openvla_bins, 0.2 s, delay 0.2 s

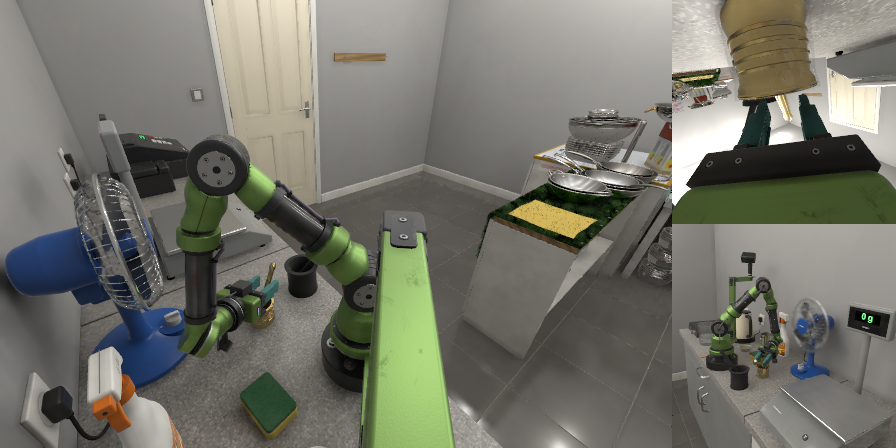R -174 149 709, 31 -22 93, -95 -16 27, 41. Camera 1441, 0 -86 -50

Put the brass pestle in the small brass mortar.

126 129 121 128 128 128 153
